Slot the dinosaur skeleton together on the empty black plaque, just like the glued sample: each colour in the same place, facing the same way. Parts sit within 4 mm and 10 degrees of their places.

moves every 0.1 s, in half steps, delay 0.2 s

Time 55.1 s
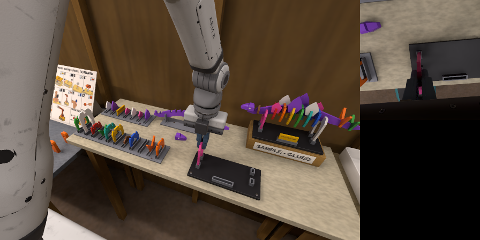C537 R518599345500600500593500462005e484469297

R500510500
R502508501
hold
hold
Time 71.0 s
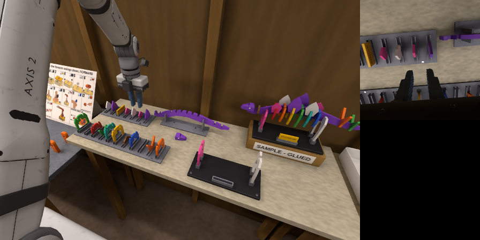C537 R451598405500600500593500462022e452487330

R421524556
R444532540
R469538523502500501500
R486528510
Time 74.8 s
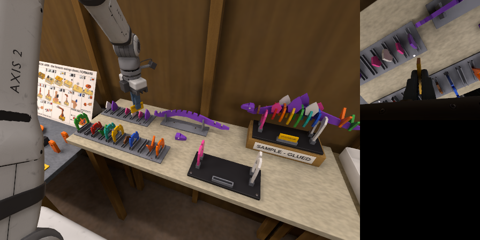C537 R462594391499600501565501424005e458476318

R580488427498536499500
R578488426498534499500
R578488426500534500500
R580488427500536500500
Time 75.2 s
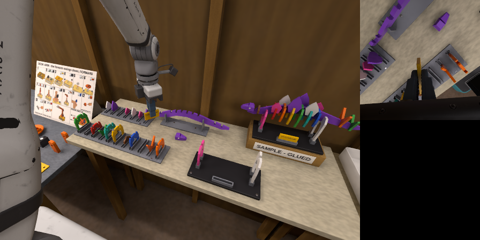C537 R479591375500600501543501410005e465470307

R580488427498536499500
R580490427498534499500
R580490427498534499500
R578488426498534499500
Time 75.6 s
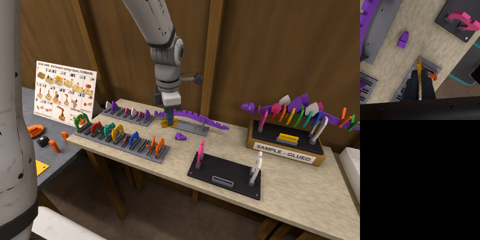C537 R497589359499600501518501402005e471465297

R580488427498536499500
R580488427498536499500
R580488427498534499500
R579490429499534497500
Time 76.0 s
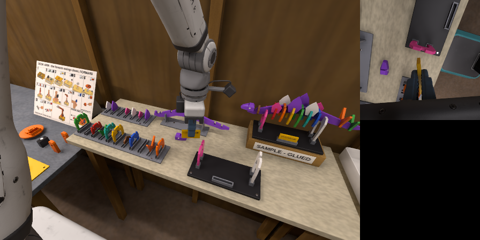C537 R514587343499600501491501400005e476463288

R574494433499532497500
R568504439498530499500
R550528456498522499500
R531556477500512500500
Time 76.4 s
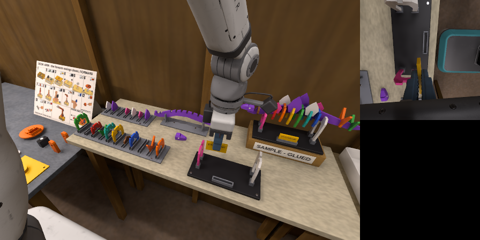C537 R529586329500600501467501405005e481462282

R514576493
R506582499
R500574500
R498558499
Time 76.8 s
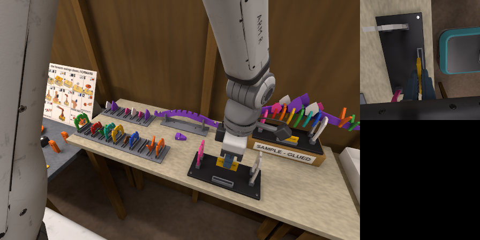C537 R534600326500600501462500407005e491468288

R498534499
R497516501
hold
hold
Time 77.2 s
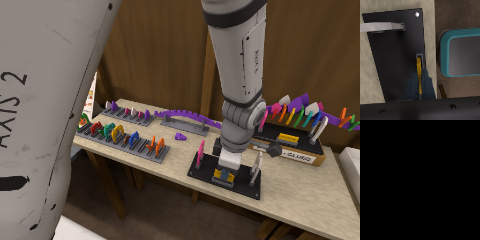C537 R534609326500600501462501407005e496472292

hold
R501500498
R502504497
R501506498
R500504500
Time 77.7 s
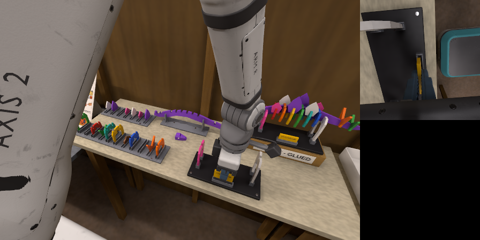C537 R534610325500600501463501407005e496472292

R500504500
R500508500
R500510500
R500512500
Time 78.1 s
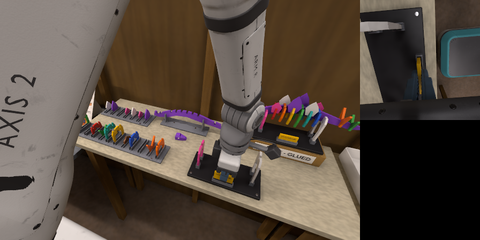C537 R534611325500600501463501407005e497473293

R500514500
R500512500
hold
hold
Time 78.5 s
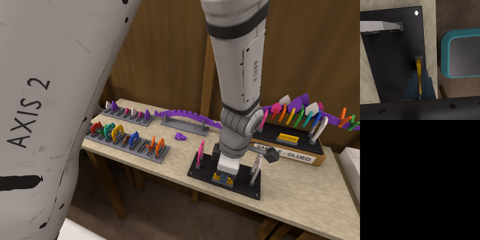C537 R534614325500600501462501407005e499474294

R500500500500500500514
R500500500500500500509
hold
hold
hold
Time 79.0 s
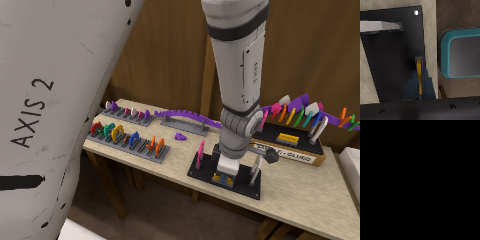C537 R534614325500600501462501407014e499474294

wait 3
R500470500
R500438500
R498412503
R495408511500500500508
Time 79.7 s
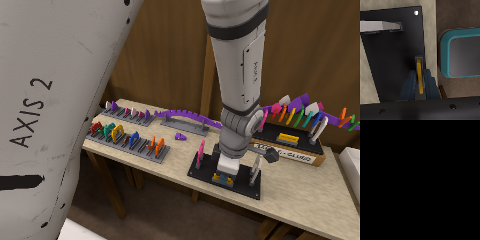C537 R534610325500600501462501407014e495471291

R489424536
R480450561
R474476585
R470492599
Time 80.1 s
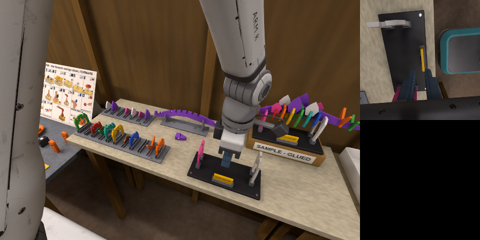C537 R532592330500600501463501407022e485465287

R467498607
R467498607
R467498607
R467496607
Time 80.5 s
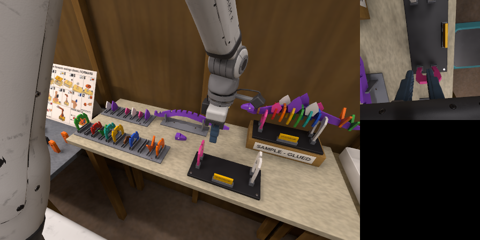C537 R525590352500600500463500407022e484469298

R467498607
R466498604
R468502603
R470508595501502498500
